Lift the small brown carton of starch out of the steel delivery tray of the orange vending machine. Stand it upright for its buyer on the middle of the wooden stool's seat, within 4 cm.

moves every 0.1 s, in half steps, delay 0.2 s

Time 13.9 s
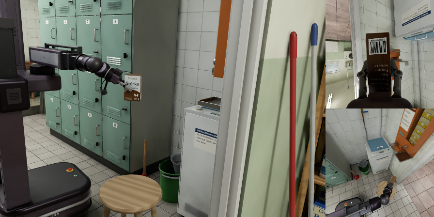C515 R464557549586550493508500600037e404533570

R499516501e499518501
R500522500e500524500
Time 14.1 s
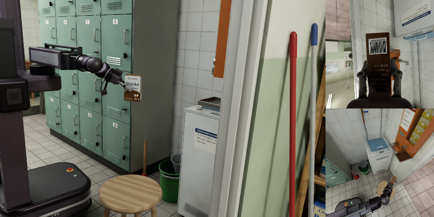C515 R464558549586550493508500600037e404533570

R500528500e500530500
R500534500e500536500
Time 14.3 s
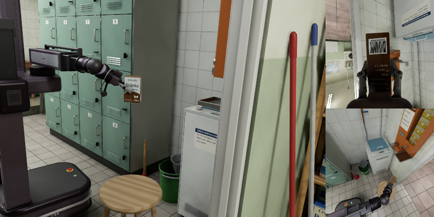C515 R464560549586550493508500600037e403535570

R500540500e500540500
R500546500e501542501
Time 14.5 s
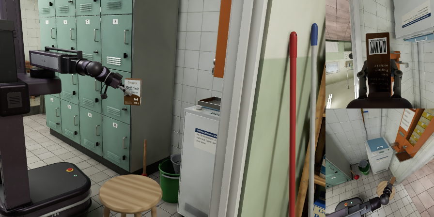C515 R464563549586550493508500600037e404538570

R500552500e503544500
R499556501e503544500
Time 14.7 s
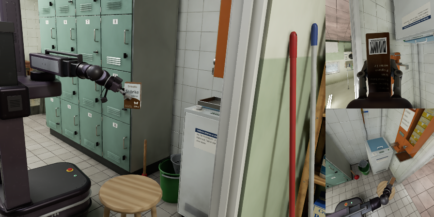C515 R464568549586550493508500600037e404542570

R499554501e501544501
R500550500e501544501
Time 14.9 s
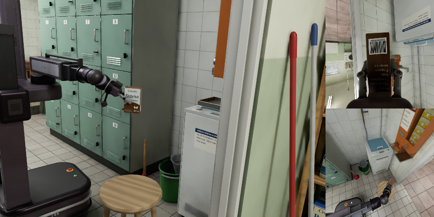C515 R464573549586551493508500600037e404547570

R500550500e501544501
R500550500e501544501
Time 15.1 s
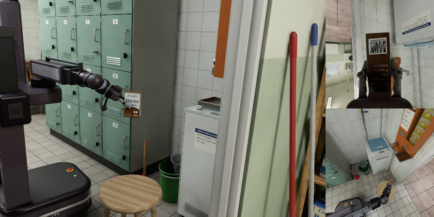C515 R464579549585552493508500600037e404552570

R499548501e499544501
R500550500e501544501
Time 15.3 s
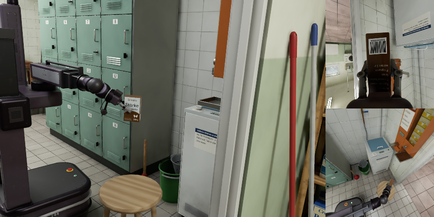C515 R464584549585552493508500600037e404557570

R500552500e501544501
R501552501e501544501
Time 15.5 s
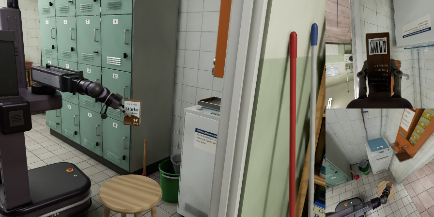C515 R464589549586551493508500600037e404562570

R499552501e501544501
R500548500e499544501
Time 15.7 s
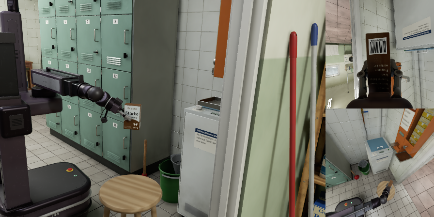C515 R464594549585552493508500600037e404567570

R500548500e500544500
R500550500e500544500
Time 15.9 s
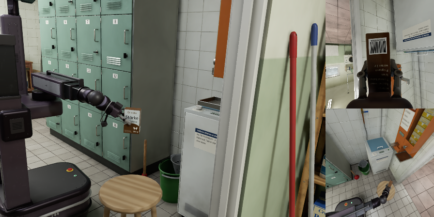C515 R464599549585552493508500600037e404572570

R499550501e500544500
R499552501e500544500
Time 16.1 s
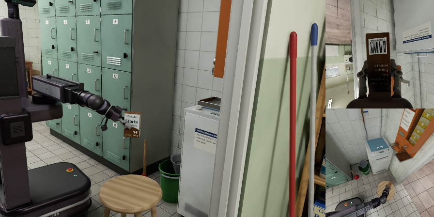C515 R464604549586551493508500600037e404577570

R500548500e500544500
R500550500e500544500
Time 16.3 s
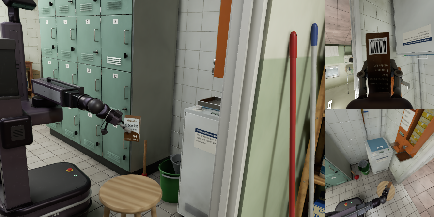C515 R464609549585552493508500600037e404582570

R500550500e500544500
R500550500e500544500
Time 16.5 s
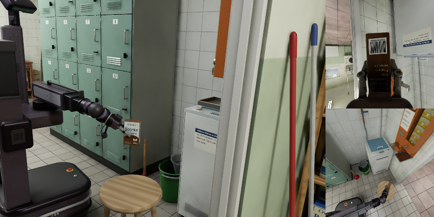C515 R464614549586551493508500600037e404587570

R500550500e500544500
R500550500e499544501
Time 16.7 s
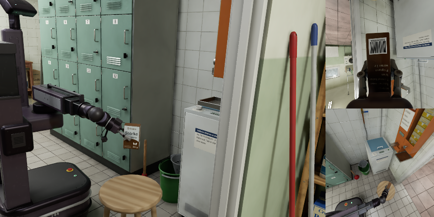C515 R464619549585551493508500600037e404592570

R499552501e500544500
R499550501e499544501
